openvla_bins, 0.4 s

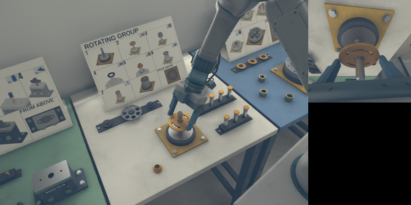R 91 60 866, -31 86 40, 61 51 -61, 87. Camera 746, -10 -72 -69

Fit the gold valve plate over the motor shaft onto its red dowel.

129 134 133 128 128 128 169
